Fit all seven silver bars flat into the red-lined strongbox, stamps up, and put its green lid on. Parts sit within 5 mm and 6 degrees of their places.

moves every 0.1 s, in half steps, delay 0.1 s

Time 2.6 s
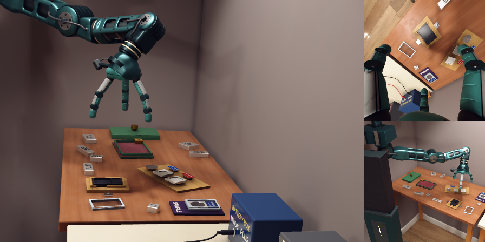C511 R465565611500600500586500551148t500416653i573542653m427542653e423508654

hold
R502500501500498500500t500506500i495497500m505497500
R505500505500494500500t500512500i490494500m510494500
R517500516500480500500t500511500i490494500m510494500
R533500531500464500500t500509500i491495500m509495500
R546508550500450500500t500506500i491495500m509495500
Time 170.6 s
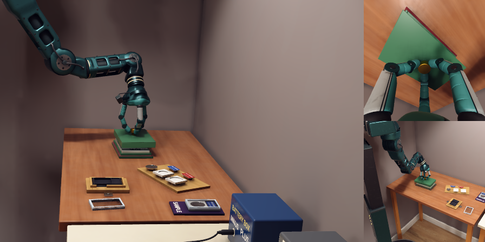C511 R465604723500600500458500591021t500481652i517510652m484509652e400545708

R494506485
R497506495
R500508498
R500506500
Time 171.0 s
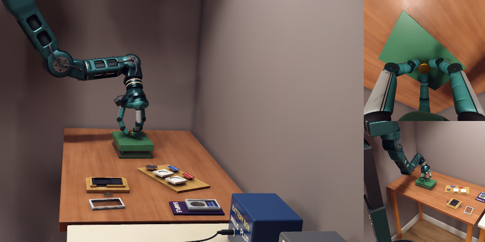C511 R464605720499600500458499591021t500481652i517510652m484509652e399546705

R500502500
hold
hold
R498500500498502500500
R498502500
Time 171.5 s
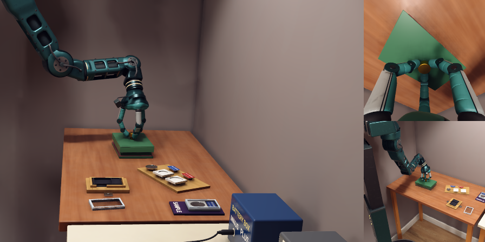C511 R464606720499600500458499591021t500481652i517510652m484509652e399546705

R500504500
R500504500i481488488
R500506498i481488488
R500508498i481488488
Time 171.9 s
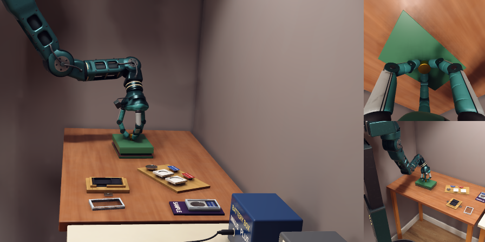C511 R464608720499600499459500591021t500481652i517510652m484509652e399546706

R500508500i481488488
R500506500i481488488
Ri481488488
Ri481488488m518489489
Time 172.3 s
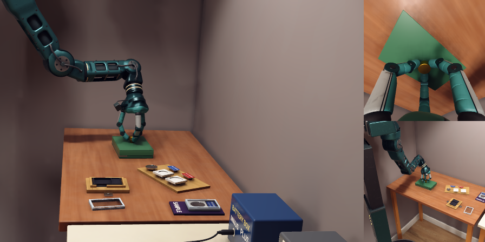C511 R464610720499600499459500591021t500481652i517510652m484509652e399546706

Ri481488489
Ri482488489
R498502500t500511495i486490492m514492492
Rt500504499i495497498m505497498
Rt500499500i501500500m499500500
Rt500499500
R500502500t500498500i501501500m499501500
Rt500498500i502501500m498501500
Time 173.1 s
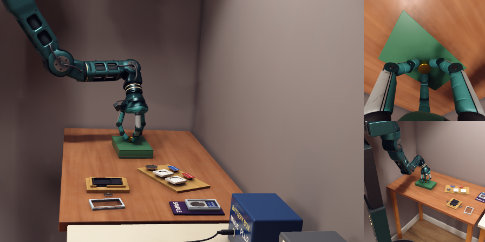C511 R464610720499600499459500591025t500479652i518510653m482510653e399546706

Rt500494500i506503500m494503500
Rt500494500m494504500
Rt500496500
Rm498501500
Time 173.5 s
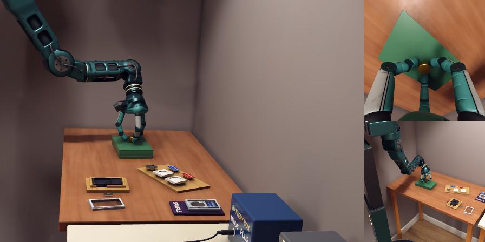C511 R464610720499600499459500591035t500474652i522513653m478513653e399546706

hold
hold
R500492500
R500478500t500497500i502501500m498501500
R500456500t500496500i503502500m497502500
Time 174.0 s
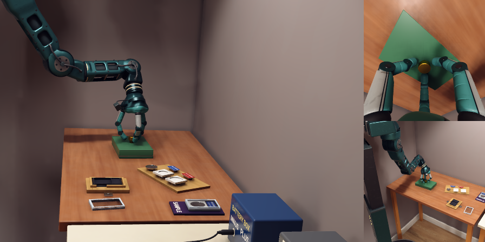C511 R464609720499600500459500591039t500472652i524514653m476514653e399546706

R500434500t500498500i502501500m498501500
R500418500t500494500i505503500m495503500
R500412500t500498500i502501500m498501500
R500414500t500493500i506504500m494504500
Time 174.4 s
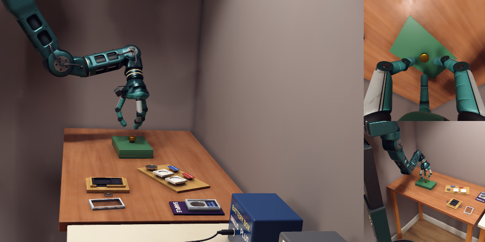C511 R464595720500600500459500591048t500467652i528516653m472516653e399546706

R500424500t500494500i506503500m494503500
R500448500t500495500
R500470500
R500486500
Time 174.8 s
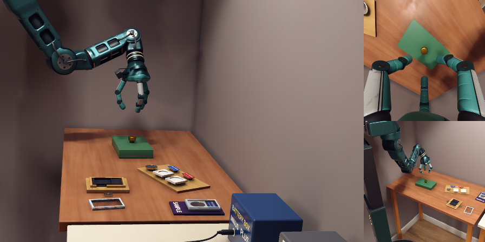C511 R464581720499600500459500591061t500461652i534519653m467519653e402544707

hold
hold
hold
hold
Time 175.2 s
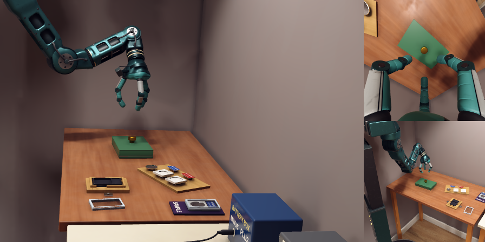C511 R464580720499600499459500591062t500461652i534520653m466520653e402544707

hold
hold
hold
hold
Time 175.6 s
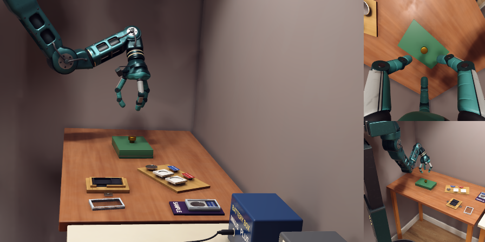C511 R464580720499600499459500591062t500461652i534520653m466520653e402544707

hold
hold
hold
hold
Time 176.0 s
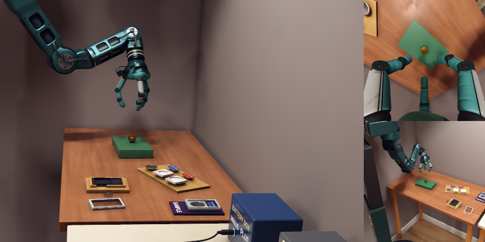C511 R464580720499600499459500591062t500461652i534520653m466520653e402544707

done
